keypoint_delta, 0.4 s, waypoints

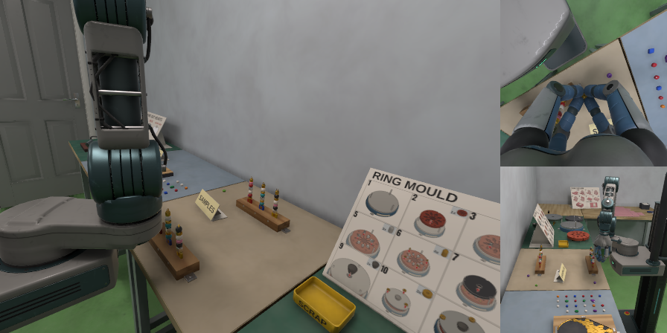R -322 308 654, 0 100 1, 56 -1 83, 8, tips 0 -13 157, 14 0 157, 0 14 157, -13 0 157. Base. Camera 442, 2 31 95, 100 -7 0

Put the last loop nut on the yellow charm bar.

R536476471517501502481501495t500504497i493500497m500493496r508500495 B500500500
